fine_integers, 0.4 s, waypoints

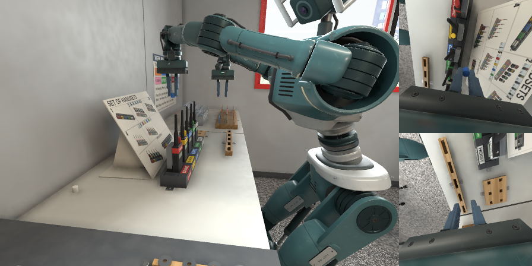R 331 -404 252, 0 0 -100, 100 -2 0, 26. L 510 -106 277, -1 1 -100, 100 -2 -1, 14. Base. Camera 288 727 346, 13 -96 -26, -99 -14 2
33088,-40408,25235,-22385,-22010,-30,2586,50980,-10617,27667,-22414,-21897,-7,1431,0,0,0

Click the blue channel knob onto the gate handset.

33063,-40365,25239,-22391,-22022,28,2586,46603,-13110,19523,-22091,-22341,60,44,18,14,1
